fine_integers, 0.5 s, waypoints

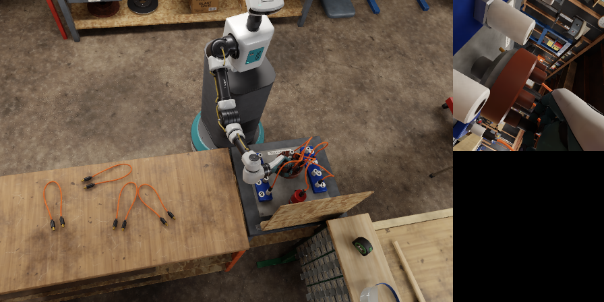R 683 -83 988, 66 73 -17, -74 67 0, 0, tips 17 36 104, 18 60 107, 6 43 68, -10 40 60, -21 40 55. Base. Camera 1045 -763 2387, -37 28 -89, 43 90 10
68339,-8317,98850,-7245,16321,6076,25,1750,3625,10442,1821,5989,10704,626,4310,6783,-972,4012,6007,-2111,3961,5487,0,0,0

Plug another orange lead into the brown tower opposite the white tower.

68301,-8036,99362,-7241,16239,6058,0,2165,6252,8585,2537,3126,8440,628,4414,6334,-964,4181,5582,-2143,4147,5107,-8,1,2
